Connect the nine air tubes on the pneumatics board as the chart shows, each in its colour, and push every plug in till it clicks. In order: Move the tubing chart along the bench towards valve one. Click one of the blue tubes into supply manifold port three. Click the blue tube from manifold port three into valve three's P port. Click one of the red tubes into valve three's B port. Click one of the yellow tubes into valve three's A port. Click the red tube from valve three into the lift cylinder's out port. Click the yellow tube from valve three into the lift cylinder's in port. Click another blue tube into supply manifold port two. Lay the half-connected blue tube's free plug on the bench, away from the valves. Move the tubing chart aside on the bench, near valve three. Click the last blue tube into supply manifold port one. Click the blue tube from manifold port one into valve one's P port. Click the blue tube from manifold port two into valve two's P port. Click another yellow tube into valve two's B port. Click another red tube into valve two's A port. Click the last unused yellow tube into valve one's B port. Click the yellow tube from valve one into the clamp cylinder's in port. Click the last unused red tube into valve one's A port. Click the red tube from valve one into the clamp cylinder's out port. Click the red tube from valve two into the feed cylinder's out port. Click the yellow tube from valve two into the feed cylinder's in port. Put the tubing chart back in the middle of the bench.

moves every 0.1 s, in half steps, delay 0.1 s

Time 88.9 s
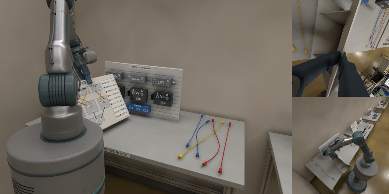C518 R420580559543587474574450456003e409471499

R478514525500480500500
R485522519500488500500
R493524508500494500500
R500522500
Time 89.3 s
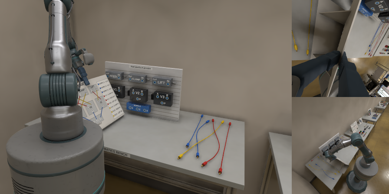C518 R416585564545587479579450464003e406474502

R503512497
R500502496
hold
hold
R501496497
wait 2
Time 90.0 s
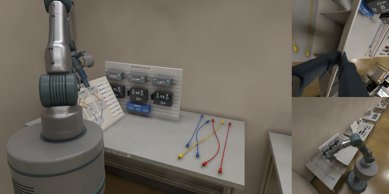C518 R416586564546587479579450464003e405474503

hold
R501498497500500500524
hold
hold
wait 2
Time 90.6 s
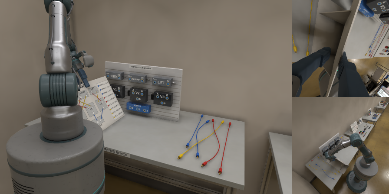C518 R416586564546586479578450464030e405475503

hold
R499490498
R495470498500498500500
R489444501
R486422504501500502500
